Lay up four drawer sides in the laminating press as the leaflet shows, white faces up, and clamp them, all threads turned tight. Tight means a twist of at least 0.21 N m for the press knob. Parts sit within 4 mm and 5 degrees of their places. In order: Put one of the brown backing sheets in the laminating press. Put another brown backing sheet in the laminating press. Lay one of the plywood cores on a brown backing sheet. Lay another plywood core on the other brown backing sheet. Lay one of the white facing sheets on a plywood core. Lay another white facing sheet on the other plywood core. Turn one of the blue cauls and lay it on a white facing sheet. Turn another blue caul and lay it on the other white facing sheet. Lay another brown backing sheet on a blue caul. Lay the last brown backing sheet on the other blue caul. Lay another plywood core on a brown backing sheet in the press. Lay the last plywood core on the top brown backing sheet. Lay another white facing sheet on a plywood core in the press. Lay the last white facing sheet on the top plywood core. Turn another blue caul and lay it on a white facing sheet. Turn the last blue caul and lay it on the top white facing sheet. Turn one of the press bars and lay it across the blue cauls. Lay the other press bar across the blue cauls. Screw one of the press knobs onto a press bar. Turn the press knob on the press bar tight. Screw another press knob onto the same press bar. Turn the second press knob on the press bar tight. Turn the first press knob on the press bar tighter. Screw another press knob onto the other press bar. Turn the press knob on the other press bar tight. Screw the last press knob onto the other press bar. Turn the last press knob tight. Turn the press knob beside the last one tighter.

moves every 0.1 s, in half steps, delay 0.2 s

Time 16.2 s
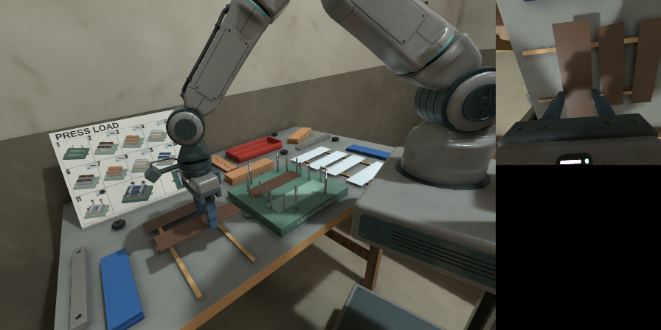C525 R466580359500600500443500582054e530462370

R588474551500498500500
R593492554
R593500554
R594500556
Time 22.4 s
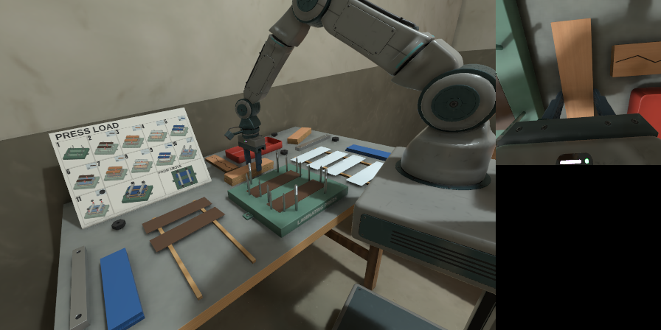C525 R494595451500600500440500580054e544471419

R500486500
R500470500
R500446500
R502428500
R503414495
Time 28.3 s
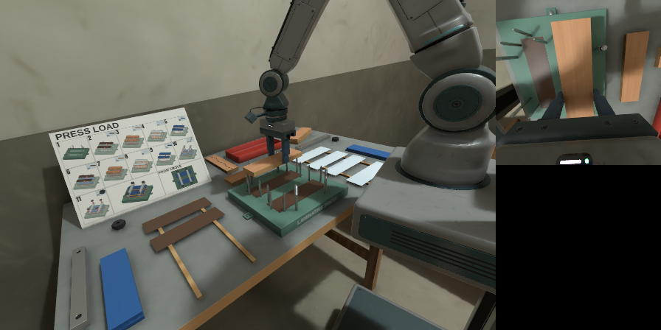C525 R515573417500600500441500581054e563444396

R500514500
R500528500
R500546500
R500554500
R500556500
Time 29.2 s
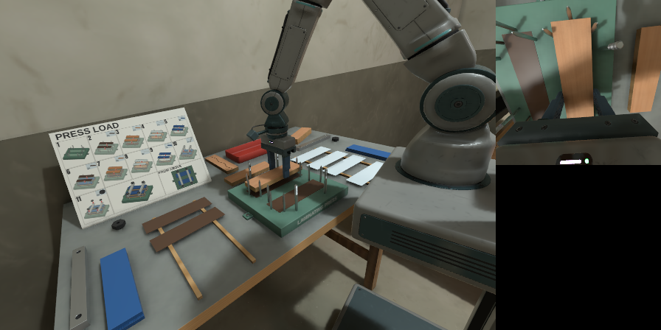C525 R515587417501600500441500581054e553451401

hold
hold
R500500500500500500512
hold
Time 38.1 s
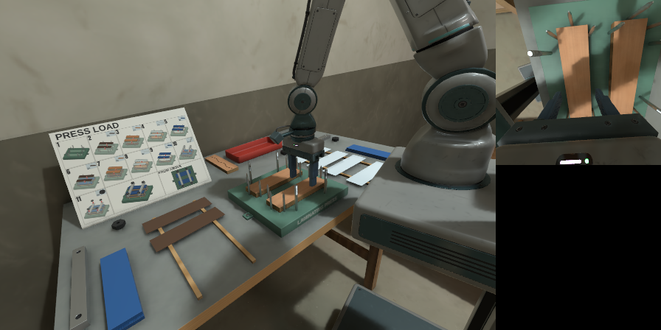C525 R530581397500600500441500581064e561442389

R562456558
R574482570
R577496574
R577500574
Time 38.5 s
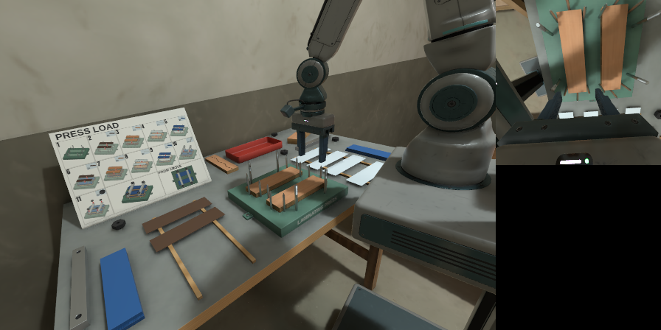C525 R540569406500600500441500581064e579435385

R577500574
R579498573
R579500573
R577500574
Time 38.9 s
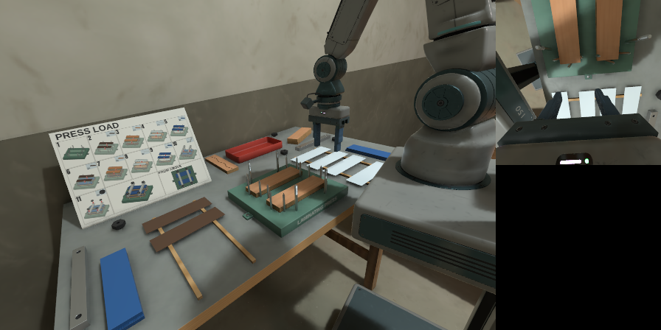C525 R556568422500600500441500581064e586435388

R577500576
R577504574
R574514570e515514544
R564534560500500500500e511522559
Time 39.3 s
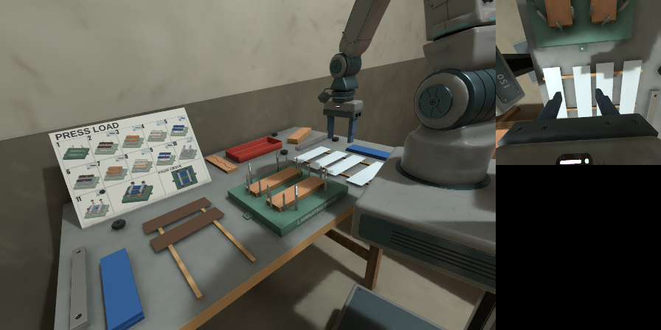C525 R573568437500600500441500581064e592436393

R546558545
R531572528
R513576512502500500500
R503564503
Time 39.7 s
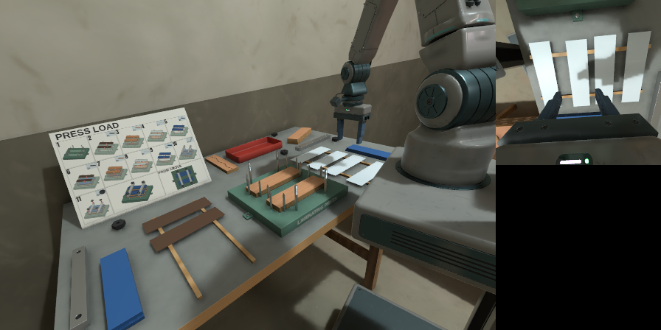C525 R585577449500600499441501581064e595440406

R500546498
R500526500
R500512498
hold
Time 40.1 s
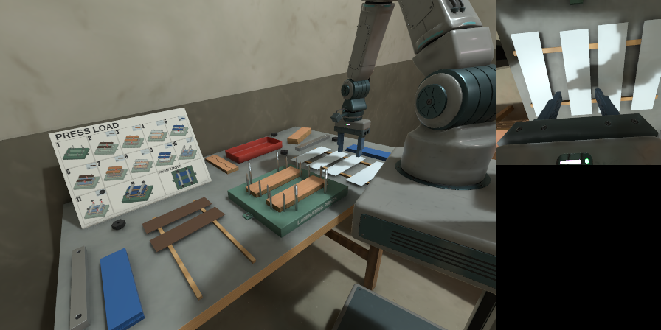C525 R586589449500600500441500581064e593448419

hold
hold
R500512502
R501526504
R501534504
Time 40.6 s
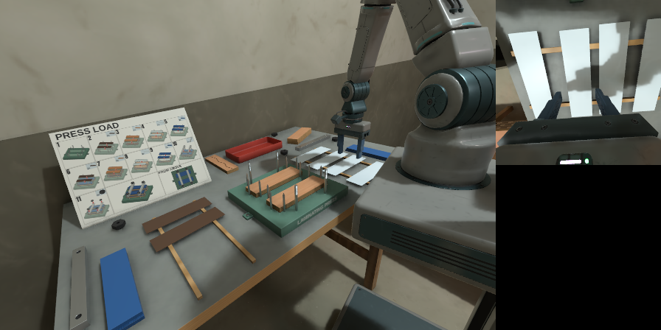C525 R585590449500600500441500581064e593449420

R500534502
R500528500
R500520500
R500510500
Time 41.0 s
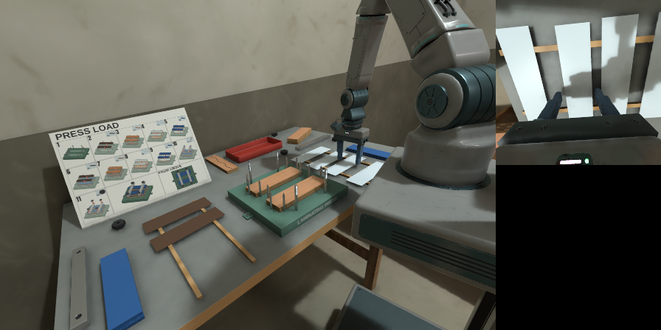C525 R586597450500600500441500581064e592453426

hold
hold
R500500500500500500485
hold
hold
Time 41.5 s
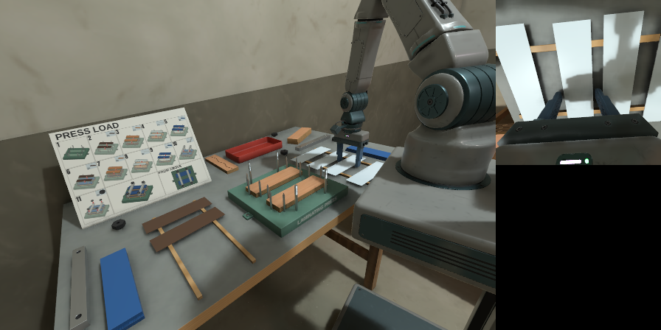C525 R586599450500600500441500581064e591455428

hold
R500498500
R500484500500500500494
R500466500
R500442500
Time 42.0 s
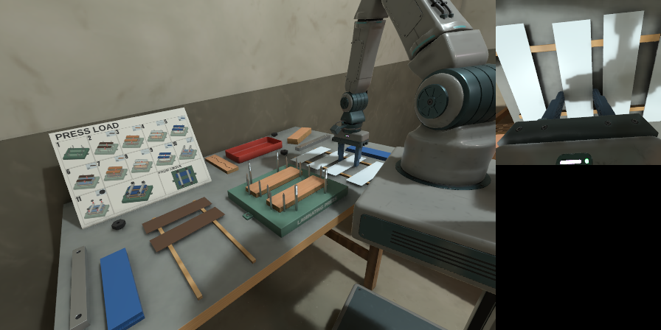C525 R586599450500600500441500581054e591455428

R500422498
R495404497
R484398493
R457414481
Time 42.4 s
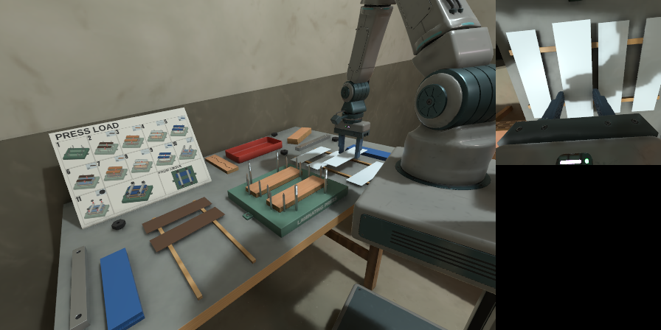C525 R586588450500600500441500581054e594447418

R430438468
R409466458
R401486456
R398498454
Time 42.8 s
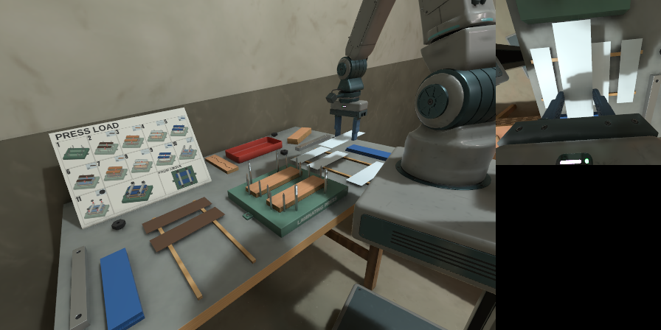C525 R578570446500600501441500581054e593438400

R398502452
R398502452
R398500452
R398500454
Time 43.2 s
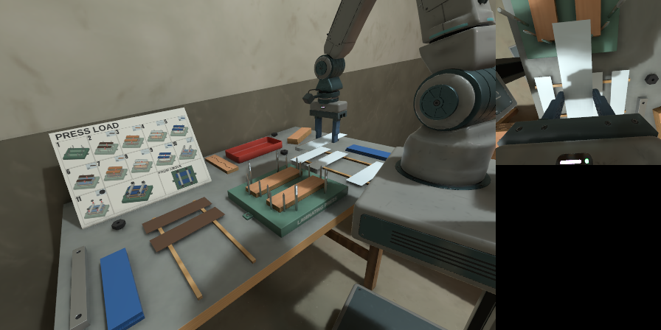C525 R557568437500600500441500581054e586437396

R400500454
R400500452
R400502454
R412512459e444518496
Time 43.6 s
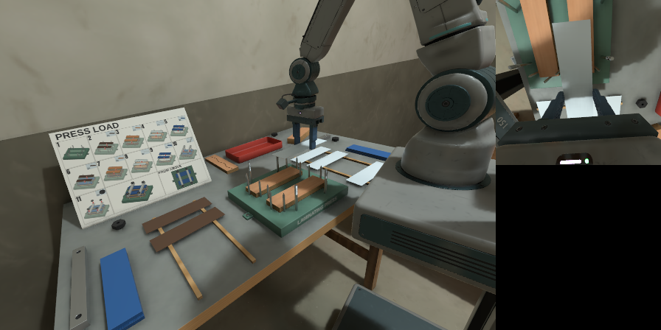C525 R536568427500600500441500581054e577439395

R430522468
R457528481
R480526492
R496516499
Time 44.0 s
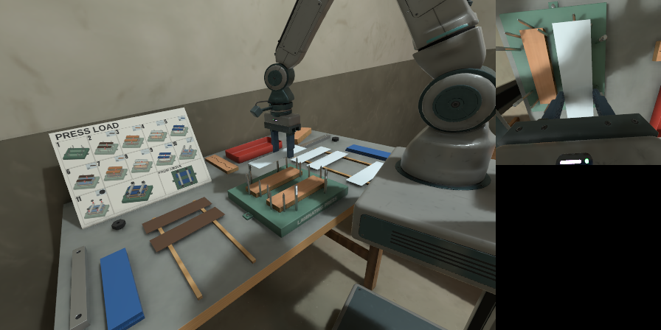C525 R518571418500600500441500581054e565442394

R500506500
hold
hold
R502510500
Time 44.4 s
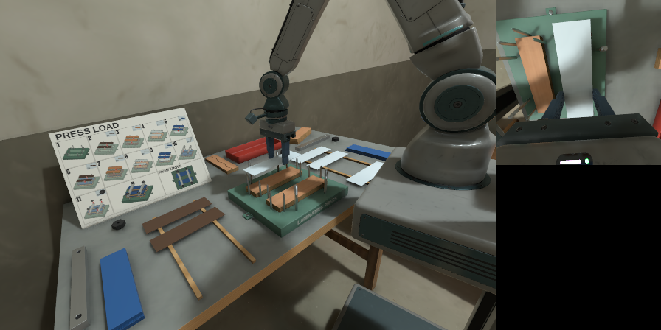C525 R515574417500600500441500581054e562444395

R502524500
R502538500
R500546500
R500546500
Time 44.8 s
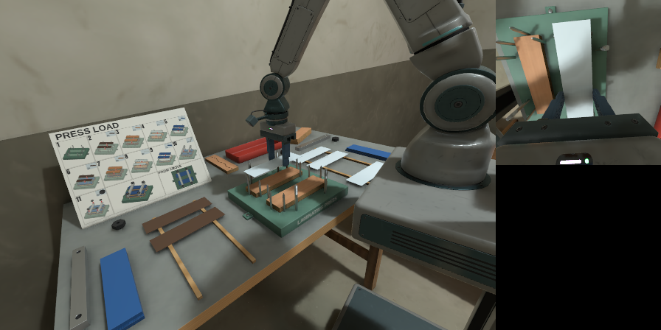C525 R515577417500600500441500581054e561445396

R500542500
R500530500
R500520500
R500510500
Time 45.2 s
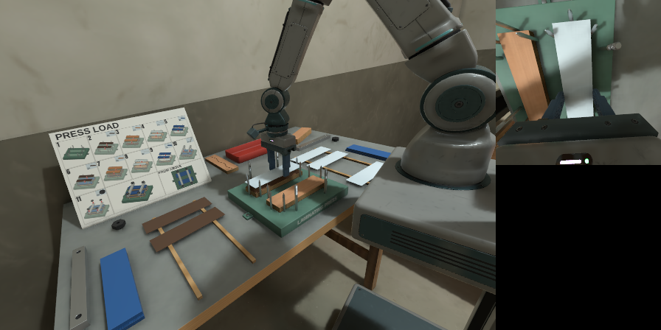C525 R515586417500600500441500581054e554450400

hold
hold
R500500500
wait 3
R500500500500500500512
hold
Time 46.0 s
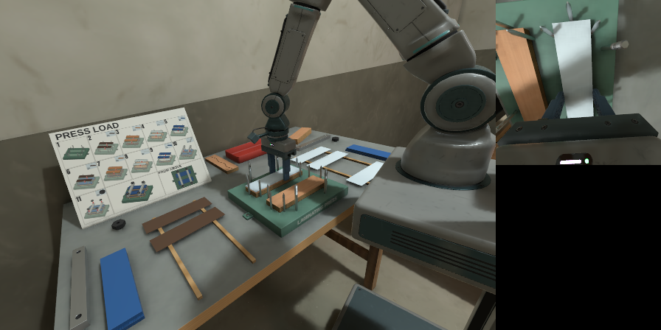C525 R515588417500600500441500581054e553452401

hold
hold
R500494500
R500480500
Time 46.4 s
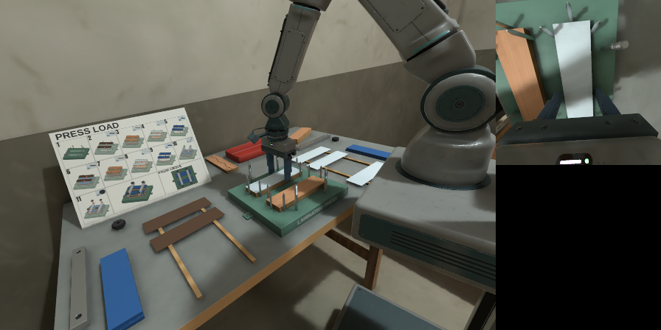C525 R515588417500600500441500581066e553452401

R502460500
R505436503
R517424515
R542426534
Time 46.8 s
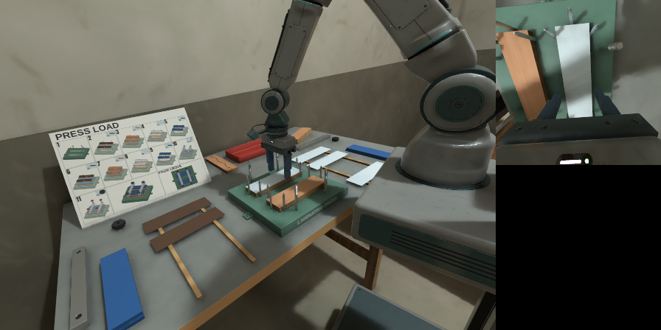C525 R515584417500600500441500581066e555449399

R564444552
R579470565
R586490568
R588500569
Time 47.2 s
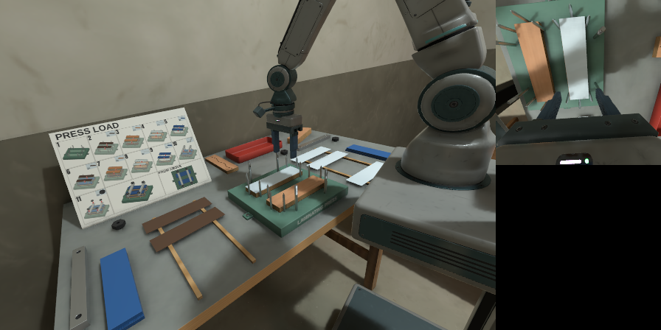C525 R523570423499600500441499581066e569441396

R589500571
R589500571
R589500571
R589500571
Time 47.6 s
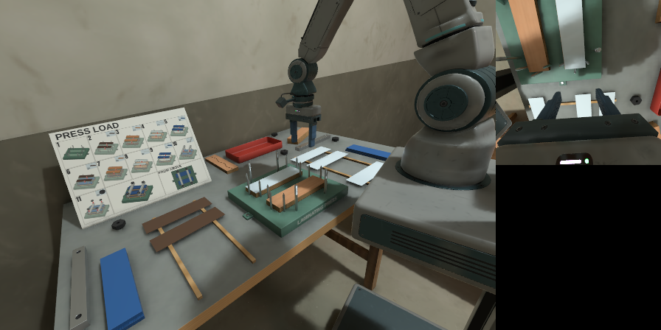C525 R541569437500600500441500581066e579440400

R589502571
R586508570
R579522563
R564546552
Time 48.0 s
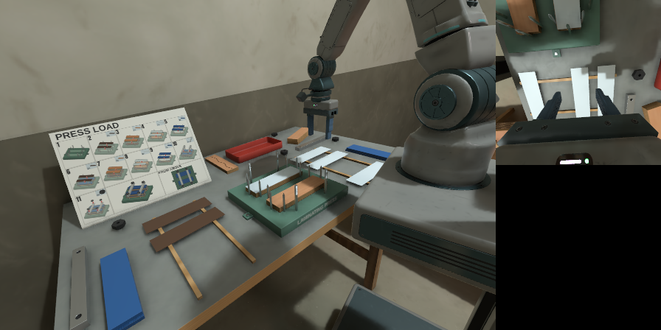C525 R559569452500600500441500581066e587441405

R544568536
R522580518
R507574505
R502554500
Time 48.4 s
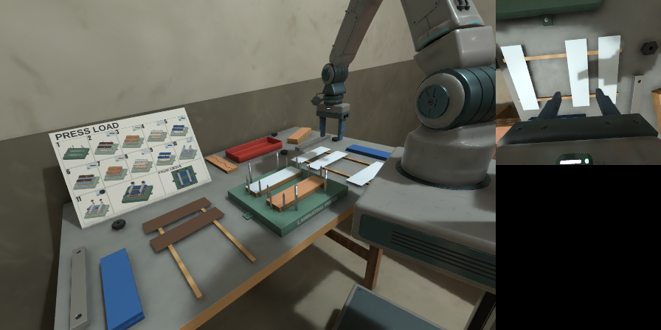C525 R573577463500600500441500581066e591447417

R500534500
hold
hold
hold
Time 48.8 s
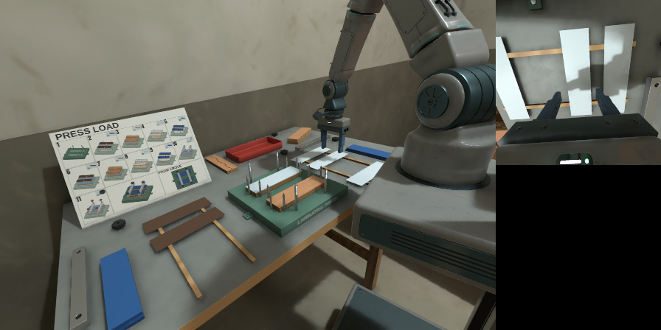C525 R574589464500600500441500581066e589453425

hold
hold
R500514500
R500526502
R500534502
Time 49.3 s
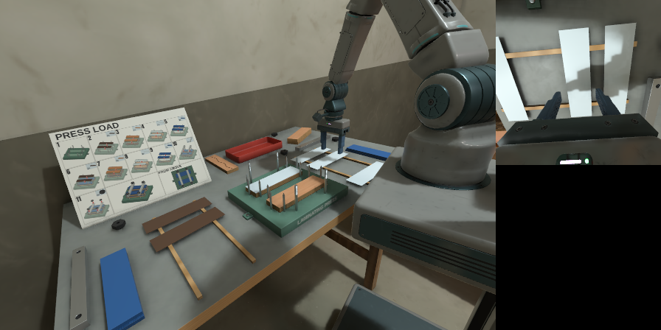C525 R574590464500600500441500581066e589454426

R501534504500502500500
R502528500
R500520502500500500500
hold
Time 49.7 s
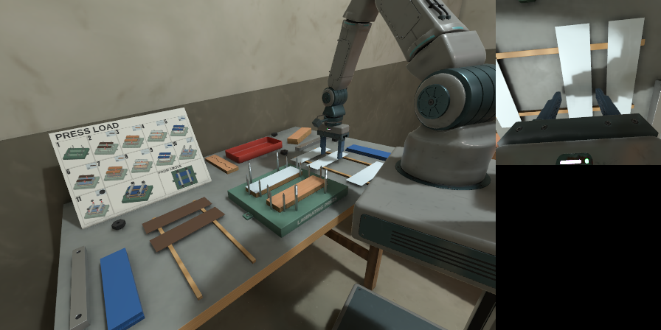C525 R574596464500600500441500581066e588458430

R500502500
hold
hold
R500500500500500500483
hold
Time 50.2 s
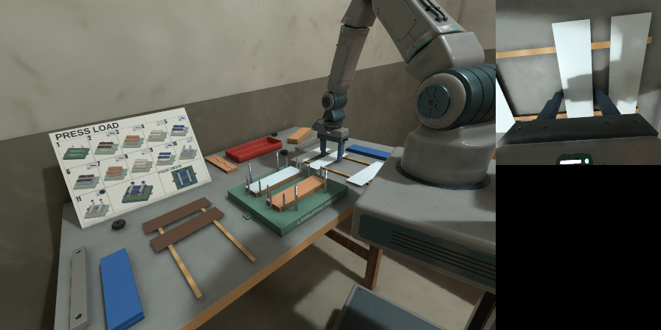C525 R574599464500600500441500581066e587460432

hold
hold
R500498500
R500484500500500500494
R500466500
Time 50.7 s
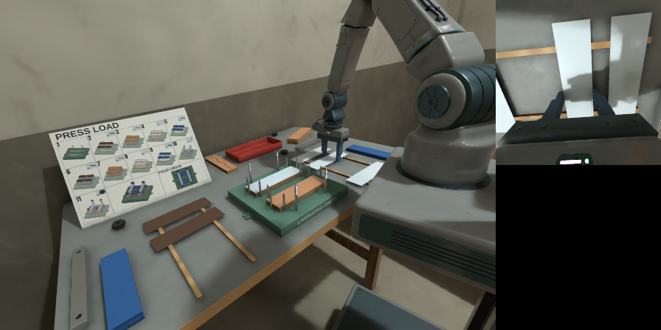C525 R574599464500600500441500581054e587460432

R500438500e507460458
R500418498
R494402493
R488398482
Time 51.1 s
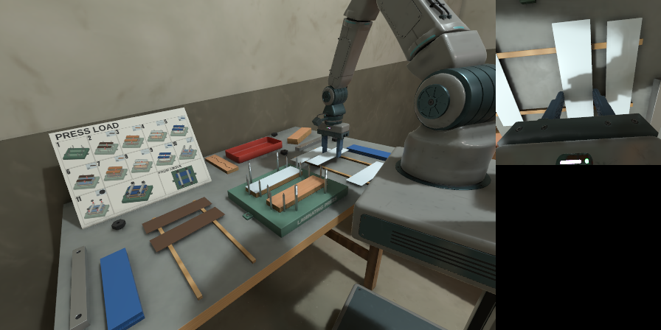C525 R574592464500600500441500581054e588455427

R470416457
R454442430
R442472412
R439490407
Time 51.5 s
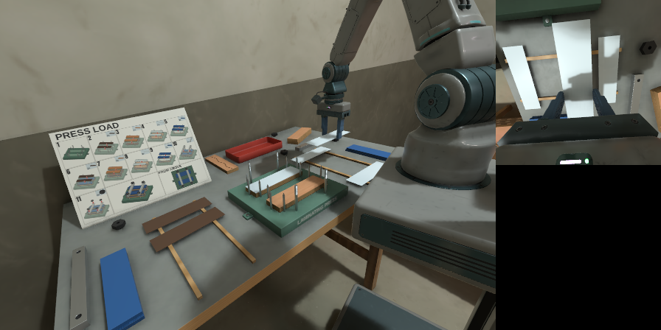C525 R571572460500600500441500581054e591443411

R439500405
R437500405
R437500405
R437500405
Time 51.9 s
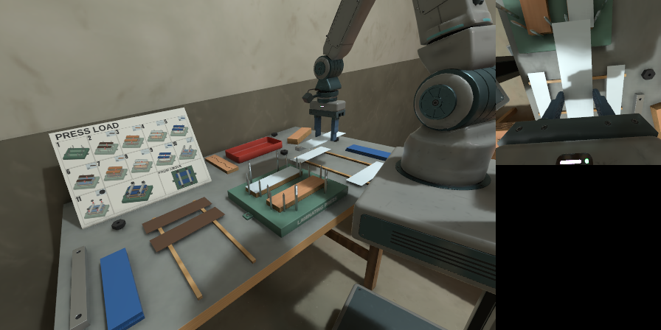C525 R559569441500600500441500581054e586438399

R439500405
R439498405
R439500405
R439502407
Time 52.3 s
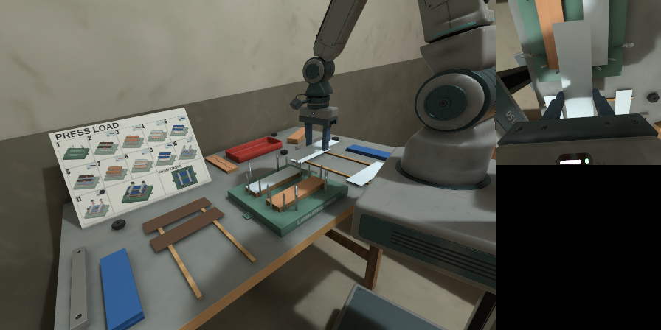C525 R546569422500600500441500581054e582436390

R446510418
R455518432
R470526457
R485528479
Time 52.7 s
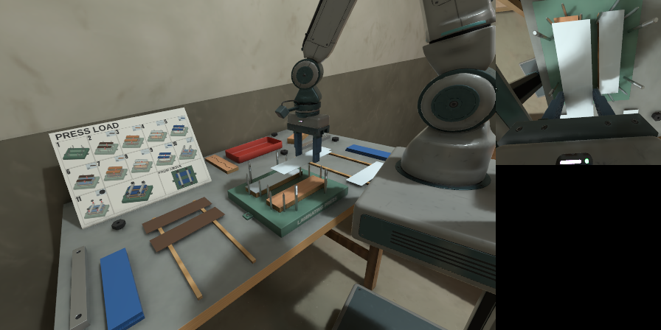C525 R534569403500600500441500581054e576436384

R497518495500500500500
hold
R502500500
hold
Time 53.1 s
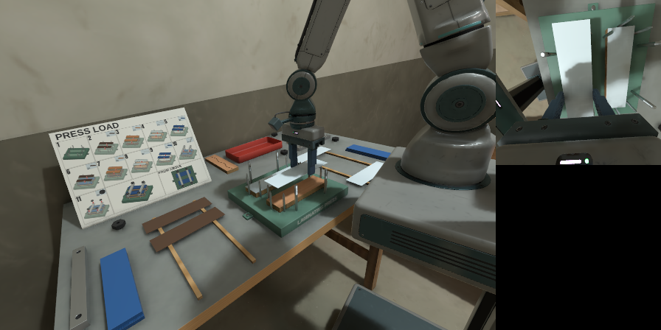C525 R530574397500600500441500581054e570438385

hold
hold
R500510500
R500524500
R500538500
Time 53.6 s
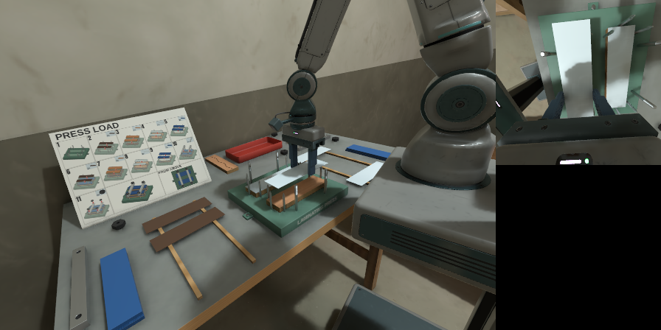C525 R530574396500600500441500581054e570438385

R500544500
R502544500
R502540500
R500530500
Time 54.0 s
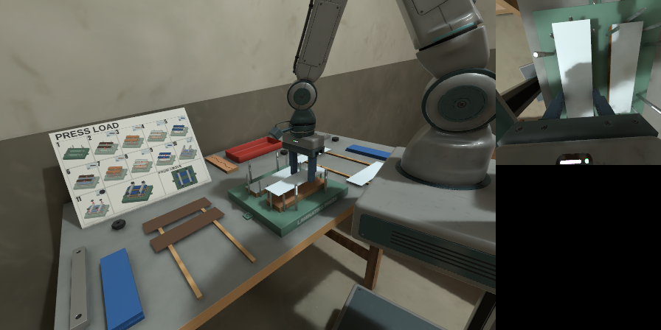C525 R530581396500600500441500581054e563442388

R500520500
R500510500
hold
hold
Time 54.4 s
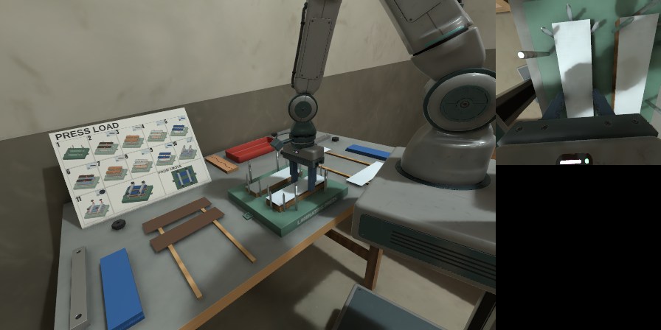C525 R530588396500600500441500581054e556445390

R500500500500500500512
hold
hold
hold
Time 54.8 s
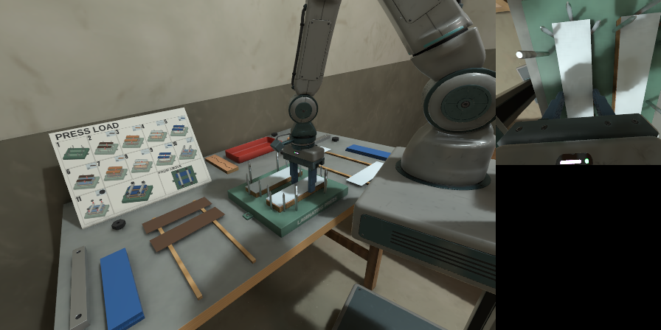C525 R530588396500600500441500581065e556446390

R500492502
R500478500
R498456498500504500500
R497436497500512500500
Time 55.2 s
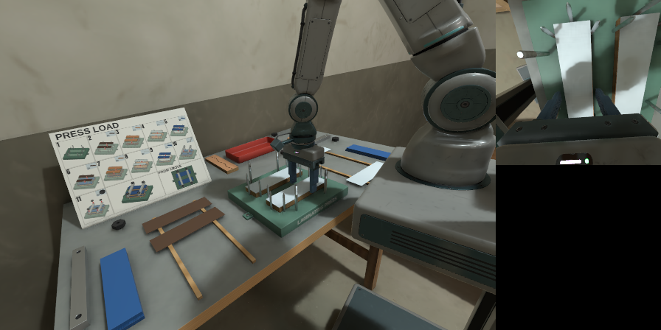C525 R530587397500600500441500581066e556445390

R483426489500522500500
R462430475500532498500
R436448460500536498500
R418472450500536500500
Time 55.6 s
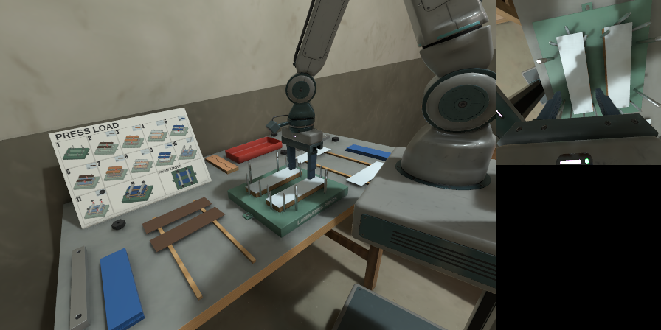C525 R528574395500600500451499587066e567439385

R411490445500534500500
R408498442500532500500
R407500440498530500500
R407500440498530500500
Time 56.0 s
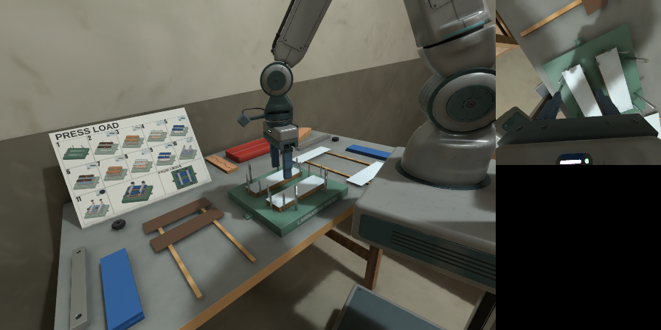C525 R511569384500600500474500597066e565439379

R410502443500532500500
R408502444500532500500
R408500442500530502500
R408500442500530502500
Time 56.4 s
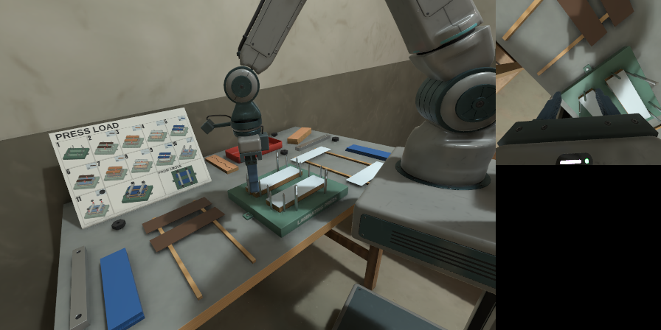C525 R493569372501600500496500600066e552444374

R407500440500530500500
R408502442500530500500
R408502442500532502500
R408500442500532502500
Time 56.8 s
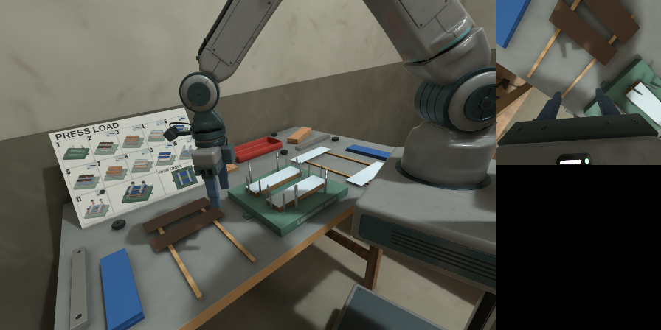C525 R473569360501600500518500598066e541452367

R408500442500530500500
R408500442500530500500
R408500442500530502500
R408500442500530502500
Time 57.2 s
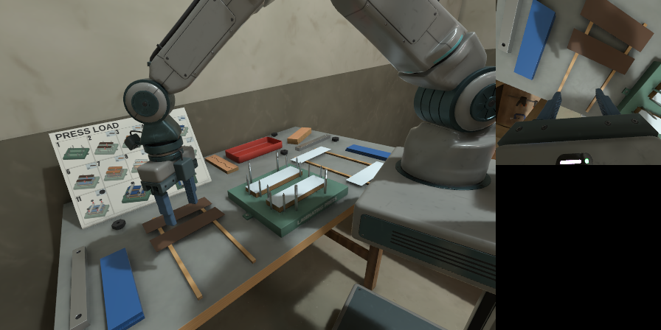C525 R454569347501600500540500592066e529462359

R408506444500532502500
R409512446500534502500
R422526449498534502500
R436546460498534500500
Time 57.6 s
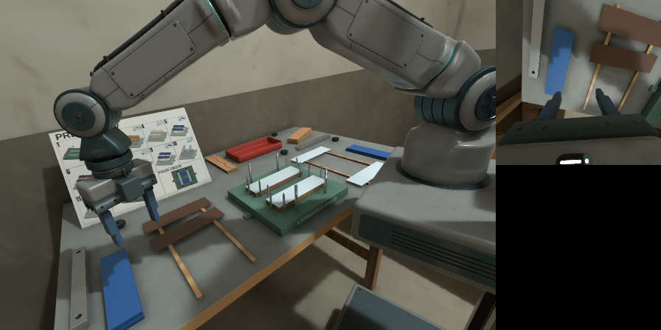C525 R436569335501600500560499580066e518479351

R458562474500530500500
R479572488500526502500
R493564497500520502500
R498546500500514502500
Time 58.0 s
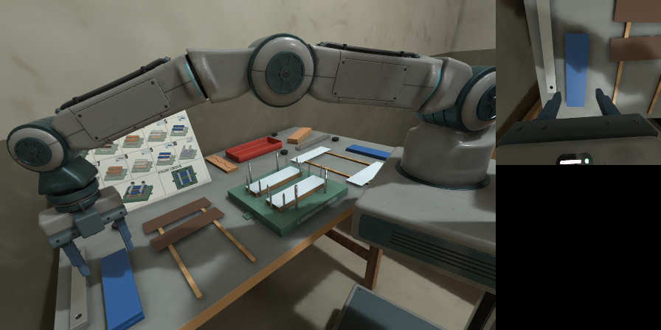C525 R424579328501600500576499565066e509504346

R498528500500508502500
R500512498
R502502500498502500500
hold
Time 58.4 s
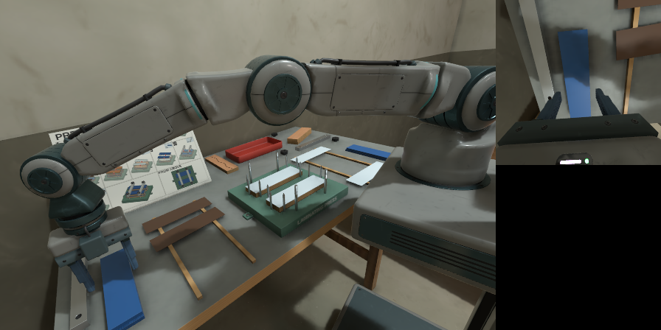C525 R424588328500600500582500557066e508511345

R500500502500500500500
hold
R500498500
hold
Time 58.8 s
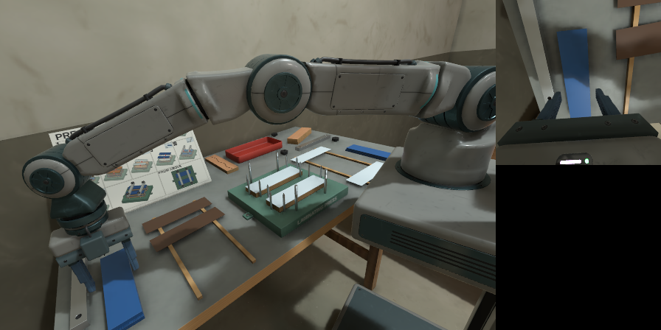C525 R424588328500600500582500557066e508510345

hold
R502512498
R501524496
R501534496
